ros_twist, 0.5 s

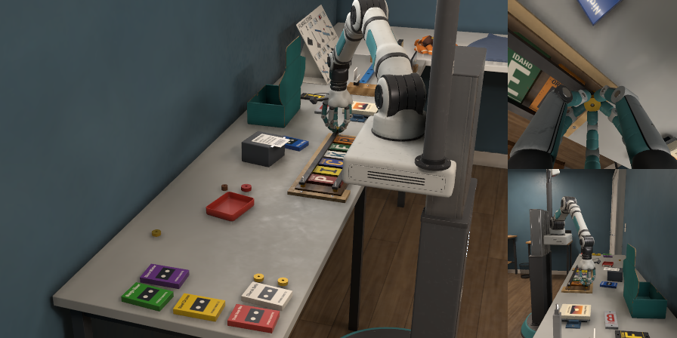R 368 -574 55, 0 0 -100, -23 -97 0, 20, tips 0 -18 146, 17 -5 146, 11 14 147, -10 15 146, -17 -6 147. Base. Camera -227 1961 1078, 31 -85 -42, -94 -34 -1

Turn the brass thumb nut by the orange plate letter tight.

twist: {linear: {x: 0.001, y: 0.001, z: -0.001}, angular: {x: 0.01, y: 0.01, z: -1.96}}
gripper: {position: 0.005}
thumb: {thumb_x: 0.000, thumb_y: 0.000, thumb_z: 0.000}
index: {index_x: 0.000, index_y: 0.000, index_z: 0.000}
middle: {middle_x: -0.003, middle_y: 0.000, middle_z: 0.000}
ring: {ring_x: 0.000, ring_y: 0.000, ring_z: 0.000}
little: {little_x: 0.000, little_y: 0.000, little_z: 0.000}
cmd_vel: {linear: {x: 0.000, y: 0.000}, angular: {z: 0.000}}
